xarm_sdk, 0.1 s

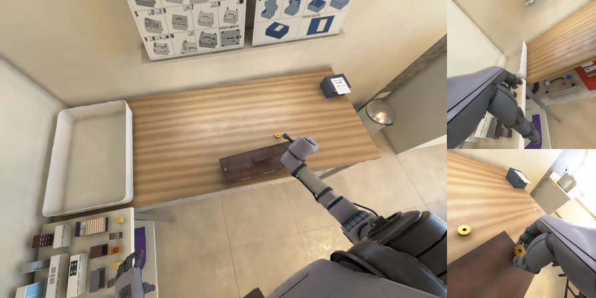R 309 -528 891, 1 1 -100, 7 -100 -1, 18, tips 14 30 124, 22 64 125, 5 61 125, -12 42 56, -28 39 51. L 223 271 1000, 12 0 -99, -99 0 -12, 96, tips 15 12 123, 26 -105 124, 5 -106 125, -16 -106 122, -40 -102 103. Base. Head -31 68. Camera 209 -30 1731, 33 -20 -92, -52 -85 0
right.set_servo_cartesian([308.6, -527.5, 890.6, -179.7, -0.4, 3.7])
right.set_gripper_position(160)
right.move_thumb(13.8, 29.8, 123.8)
right.move_index(22.0, 64.4, 125.3)
right.move_middle(5.0, 61.1, 124.5)
right.move_ring(-11.7, 41.8, 56.1)
right.move_little(-27.6, 39.4, 51.3)
left.set_servo_cartesian([223.2, 271.4, 1000.2, -172.9, 0.2, -90.1])
left.set_gripper_position(850)
left.move_thumb(15.0, 12.0, 123.1)
left.move_index(25.9, -105.4, 124.4)
left.move_middle(5.0, -106.2, 125.3)
left.move_ring(-16.1, -106.3, 121.7)
left.move_little(-39.7, -102.0, 103.2)
base.move(0.0, 0.0, 0.0)
head.move(-31.4, 67.6)

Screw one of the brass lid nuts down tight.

right.set_servo_cartesian([311.1, -527.7, 891.6, -180.2, -0.3, -25.1])
right.set_gripper_position(28)
right.move_thumb(18.8, 48.7, 117.8)
right.move_index(21.1, 54.4, 122.6)
right.move_middle(5.0, 54.4, 121.7)
right.move_ring(-11.5, 41.6, 56.8)
right.move_little(-27.3, 39.5, 51.2)
left.set_servo_cartesian([224.1, 271.0, 1000.5, -172.9, 0.1, -90.1])
base.move(0.2, -0.2, 0.0)
head.move(-31.2, 67.6)
